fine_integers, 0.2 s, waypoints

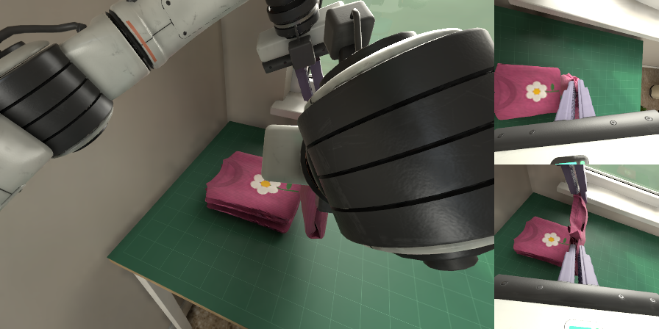R 406 -109 1035, 72 -20 -67, -21 -98 7, 7. L 569 -140 1039, 18 -41 -90, -19 -91 37, 7. Base. Head 0 42. Camera 154 0 1259, 74 0 -67, 0 -100 0
40612,-10904,103489,27270,-2472,12023,677,56893,-13968,103937,27128,-2138,3043,713,0,0,0,14,7332

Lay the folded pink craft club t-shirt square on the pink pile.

40593,-10902,103509,27259,-2491,12030,573,56905,-13983,103956,27121,-2156,3055,568,597,-24,-61,20,7324
